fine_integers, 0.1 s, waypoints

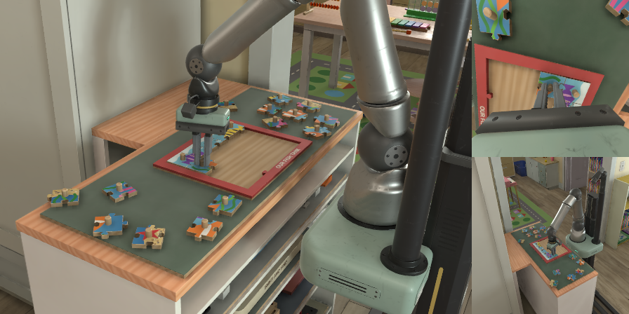R 409 138 40, -3 7 -100, 95 32 0, 11. Base. Camera -223 1082 643, 44 -77 -46, -86 -51 3
40919,13760,3994,-17963,-25041,-605,1080,0,0,0

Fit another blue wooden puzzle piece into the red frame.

40866,13841,4397,-17963,-25041,-607,2980,-4,23,-4
